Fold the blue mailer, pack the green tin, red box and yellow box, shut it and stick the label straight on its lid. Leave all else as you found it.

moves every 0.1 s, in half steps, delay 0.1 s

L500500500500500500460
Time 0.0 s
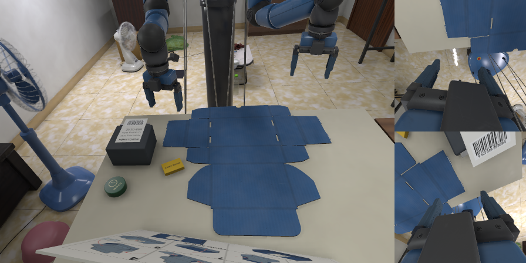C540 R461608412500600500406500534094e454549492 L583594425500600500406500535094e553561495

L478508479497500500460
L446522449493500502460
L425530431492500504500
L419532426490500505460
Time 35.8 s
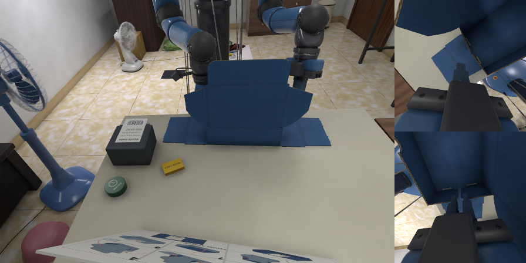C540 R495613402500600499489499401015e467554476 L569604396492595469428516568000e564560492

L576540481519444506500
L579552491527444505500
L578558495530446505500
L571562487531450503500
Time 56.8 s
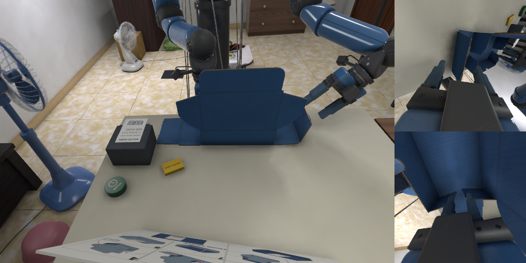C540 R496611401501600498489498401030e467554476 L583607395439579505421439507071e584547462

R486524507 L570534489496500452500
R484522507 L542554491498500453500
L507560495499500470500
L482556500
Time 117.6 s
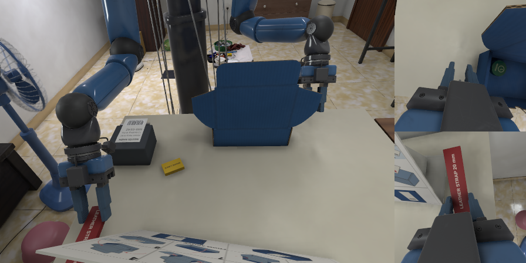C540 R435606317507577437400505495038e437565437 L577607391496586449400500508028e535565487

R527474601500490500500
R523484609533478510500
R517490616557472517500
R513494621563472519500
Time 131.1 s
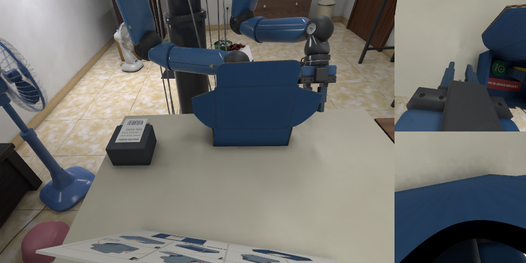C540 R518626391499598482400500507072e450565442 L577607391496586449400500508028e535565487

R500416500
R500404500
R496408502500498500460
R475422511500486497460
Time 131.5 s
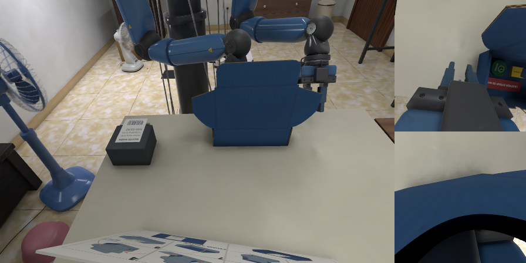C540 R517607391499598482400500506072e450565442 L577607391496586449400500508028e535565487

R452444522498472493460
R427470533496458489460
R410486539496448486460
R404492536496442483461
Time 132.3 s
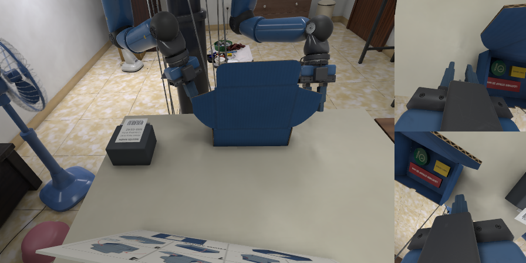C540 R485597398532594488424518438000e425562470 L576606391496586449400500508028e535565487

R463498411495458490500
R469496398495462490500
R470494396496464492500
R472494397496464492500
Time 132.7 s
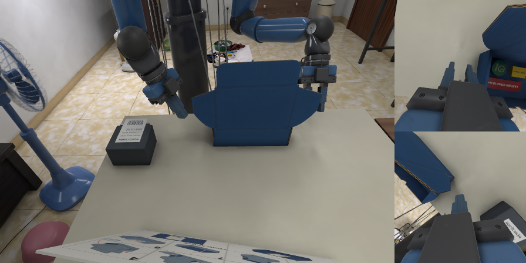C540 R477596377542591496447521418000e437566454 L577607391496586449400500508028e535565487

R472494400496464492500
R472494400496466492500
R475494403496466492500
R482496435497478495500
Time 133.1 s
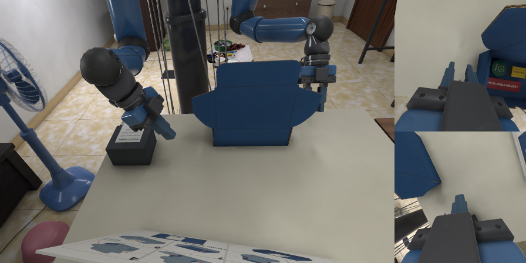C540 R471595355548587506473522406000e439563428 L577607391496586449400500508028e535565487

R492498475
hold
hold
R502498504500500500500
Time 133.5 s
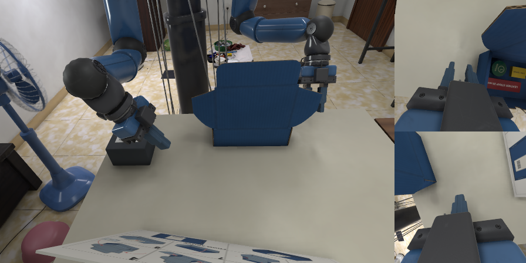C540 R470595351549587507476521405000e439563425 L577607391496586449400500508028e535565487

hold
B500501499
B498505494
B494513486
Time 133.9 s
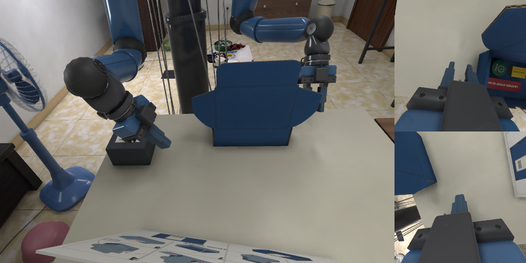C540 R469595352549587507476522405000e439563426 L576607390495586449400500509028e536565487

B491521478
B488527471
B486533465
B484538460
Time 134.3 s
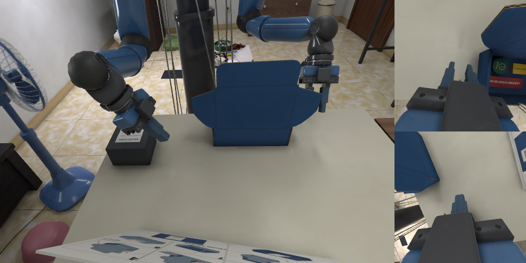C540 R468595362549587503468521408000e445563437 L578607391491586449401500517028e546565490

B484542456
B483544453
B482545452
B482545452
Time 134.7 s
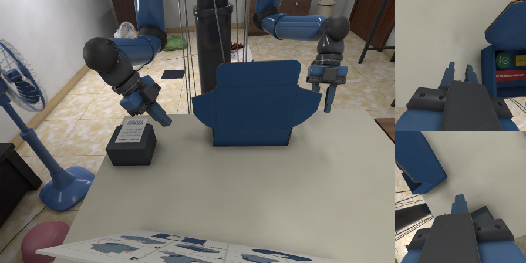C540 R469595377549587496455521413000e456563455 L582607390484586451405500531028e564565493

B483544453
B484541455
B485538459
B486533464
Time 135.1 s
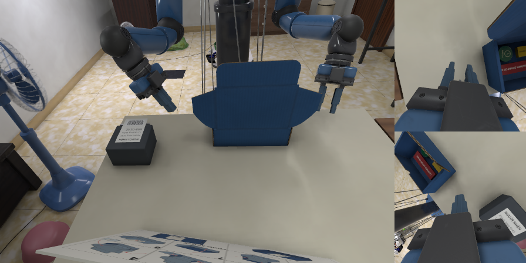C540 R471595392548587489443521421000e469563471 L585607389477586454410500544028e582565494

B488527470
B491520477
B494514485
B497506493
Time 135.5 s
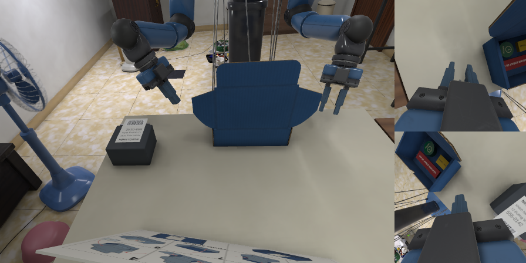C540 R473595399547587485437521425000e477563479 L587607388474586456414499550028e591565493

hold
hold
hold
hold
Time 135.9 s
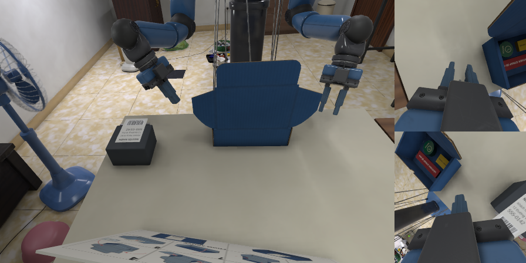C540 R472595399547587485437521425000e477563479 L586607388474586456414500551028e591565493

hold
hold
hold
hold
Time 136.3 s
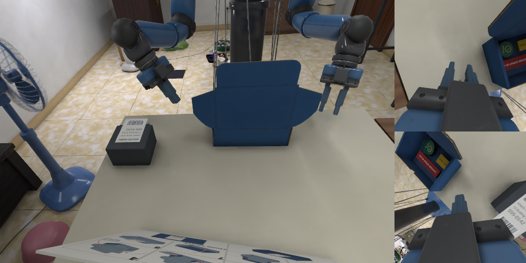C540 R473595400547587485437521425000e477563479 L586607388474586456414500551028e591565493

hold
R498498487485478490500 L462496505500484500500
R495494475470456480500 L425492508500466500500
R493492471463450476500 L411490509500460500500
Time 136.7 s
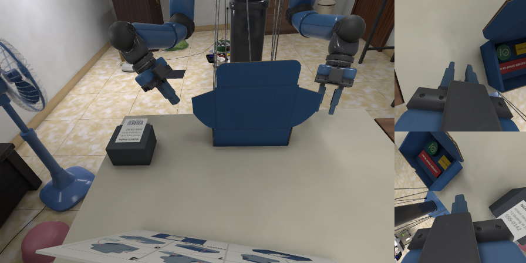C540 R472594397556581485452516414000e475561476 L578606389480586453408500539028e594564496

R493492471463450476500 L410492510500460500500
R492492472463450476500 L411492509500460500500
R494492476466454479500 L420492508500464500500
R497496485479472488500 L451496505499478502500
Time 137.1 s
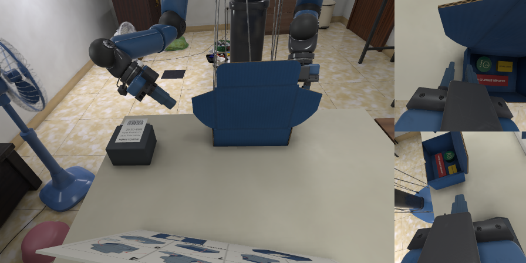C540 R471593391574566488489495401000e467557467 L559604391495586449401501511028e599565491

L483498501500492503500
hold
hold
R500498503500500500500
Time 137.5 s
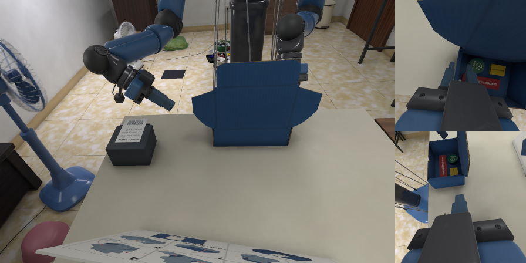C540 R471593390576564489493492401000e466556466 L557604391496586449400500507028e599565490

hold
R507506485503500500500 L500510500
R525518461508500499500 L500528500
R541522448511500499500 L503546500
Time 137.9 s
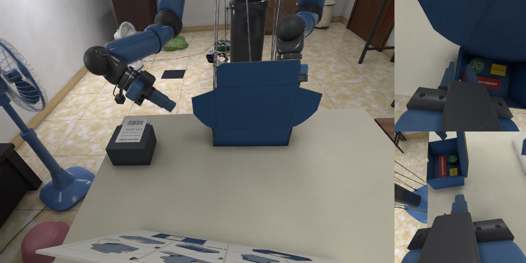C540 R473594387576564492493495400000e466554462 L557607392496586449400500507028e599565490

R548520446511500499500 L503558500
R552514457507500501500 L502564501
R556506474 L500566500
R544500488500502500500 L499554502500500500485
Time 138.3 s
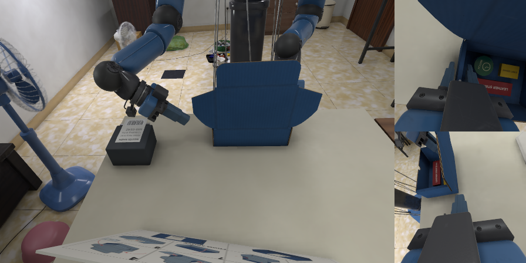C540 R485598377576564496493501400000e469550454 L557621391496586449400500507028e599565490

R521498497 L500534503
L500516503
hold
R499500502500500500512
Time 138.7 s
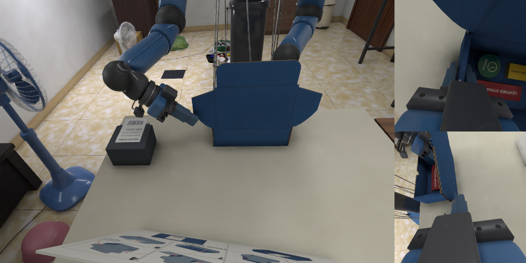C540 R487598377577564495492501400000e470551454 L557625391496586450400500507015e599565490

R500500503 L500508500
R501500508500500500528
R502500513
R507500514500500500535
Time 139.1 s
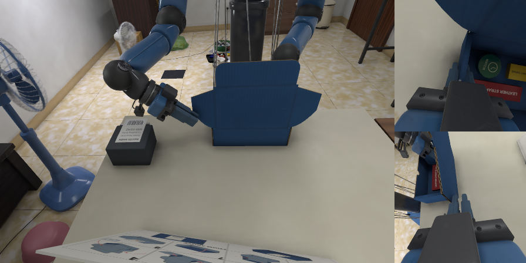C540 R488598379577564495492501400024e470552456 L557625392496586450400500507015e599565490

R514500514
R523500517500500500513
R531500519
R538500520
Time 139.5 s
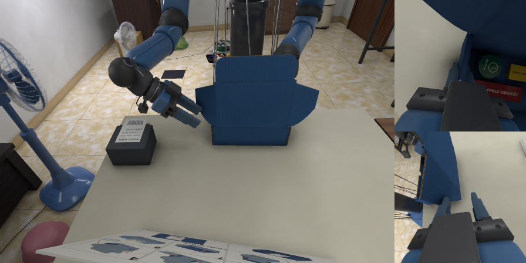C540 R491597382576564494492501400051e473555460 L557625392496586450400500508014e599565490

R544500516
R545500512501500498492
R543500508
R539500504500500500485
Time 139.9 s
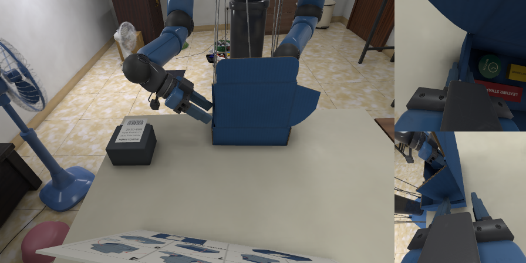C540 R500597385577564495493501400051e477558465 L557625392496586450400500508014e599565490

R535500496500500500500
R530500489501500498482
R526500485
R523502488500500500490
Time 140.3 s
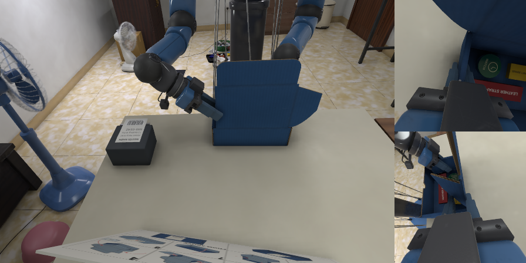C540 R506597383577564495493501400028e479557464 L557625392496586450400500507016e599565490

R523504488
R524506494501498498491
R521506497 L496508499497502500506
R517510501503498500493 L494508498497502500514
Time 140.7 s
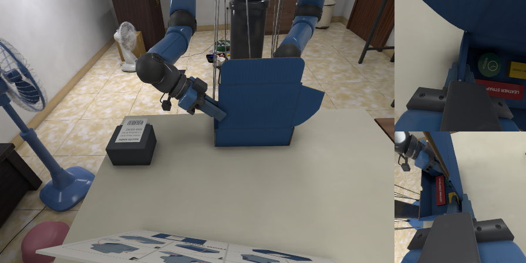C540 R509597381577564495493500400012e479557462 L558625392496586450400499507016e599565490

R508506499502500501494 L496508499
hold
hold
hold
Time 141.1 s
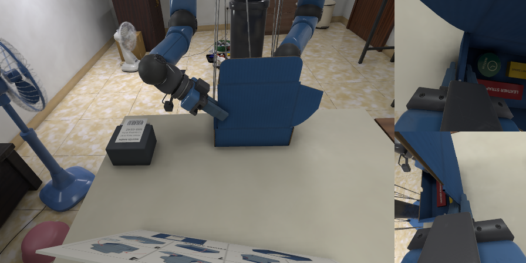C540 R509597381577564495493500400008e480557462 L557625392495586450400499508031e599565490

hold
L498482499
L498438499
L500402497
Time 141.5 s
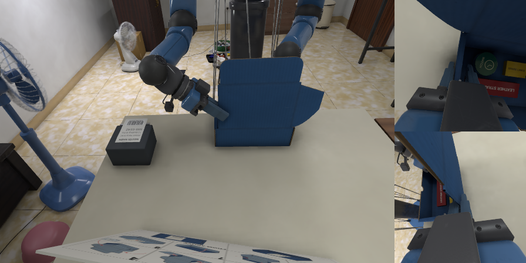C540 R510597381577564496493501400007e480557462 L557619392496586450400499508031e599565491

L498388499
L501398496496508499468
L508418491492524501500
L517444486489540504500
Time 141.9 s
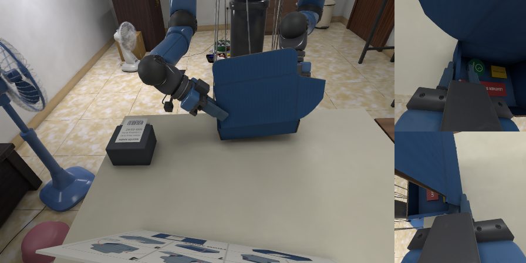C540 R509597381577564495493501400007e479557462 L559599391493585448401501515032e599565491

L526470482488554505500
L535488483486562504500
L540494484483562504500
L539494485483562504500
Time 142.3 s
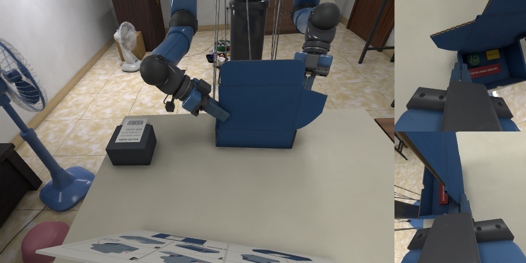C540 R510598381576564495493501400007e480557462 L566595387466579449417501556000e595564495

L539492485485564503500
L539492485483564501500
L539494488483562504500
L540494490485562503500
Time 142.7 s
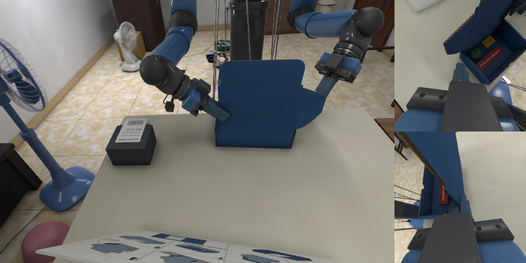C540 R510598381577564495493501400007e480557463 L575594384442572462452508588000e592566483

L540494490485564503500
L542496491485564503500
L543496492485562503500
L534496494489548501500
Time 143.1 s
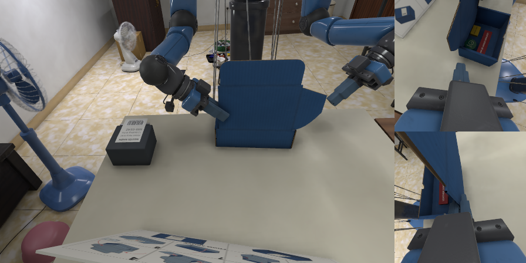C540 R510598381577564495493501400007e480557462 L584593382427567486498518598000e599564464

L515498497496522499500
L503498500498506499500
hold
L499500502
